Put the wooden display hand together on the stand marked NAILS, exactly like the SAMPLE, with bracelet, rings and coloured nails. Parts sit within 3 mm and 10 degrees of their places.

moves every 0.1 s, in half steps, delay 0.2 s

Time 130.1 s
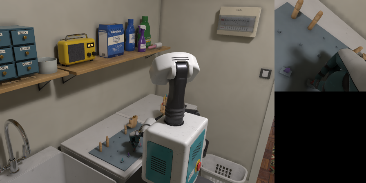C521 R504715566500600500424500565000t515542624i517554625m506544571r490540563l479539557e588672504

R507440537500534500500m500500497r500501497l500500498
R509448546500540500500
R510460550500542500500m500500497r500501497l500501498
R512468552500544500500
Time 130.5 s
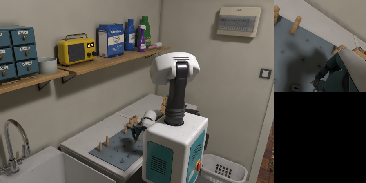C521 R505703573499600500437500578000t515542624i517553626m506544567r490540559l479540554e590666510

R512474552500546500500
R512478552500548498500m500501498r500501499l500501499
R512484552502548499500
R510492552502546500500
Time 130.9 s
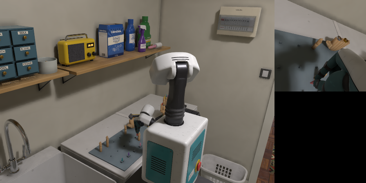C521 R508697584499600500465500594000t515542624i517553626m506544564r490541557l478541552e582667514

R512500550502544500500r499502499
R510510542500536498500
R506518524500524498500
R502520509
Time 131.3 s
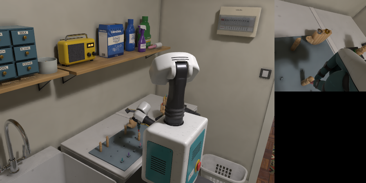C521 R511696595498600500497500600000t515542624i517553626m506545563r490543556l478542551e569670515

R500512500502504500500
hold
hold
hold
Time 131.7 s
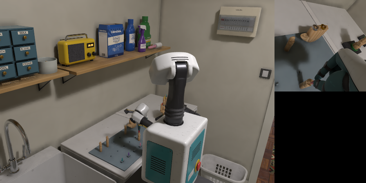C521 R511700598499600501506500600000t515542624i517553626m506545563r489543556l478542551e563672514

hold
R503506497506502501500
R503512495511504505500
R503516497509504504500
R501512502
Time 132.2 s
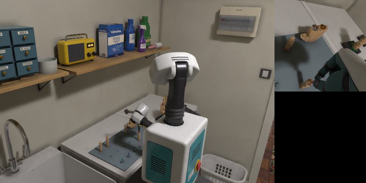C521 R511701598499600502506498600000t515542624i517553626m506545563r489543556l478542551e564672513

R499512504
R498512500
R499510498
R501506496t502509497
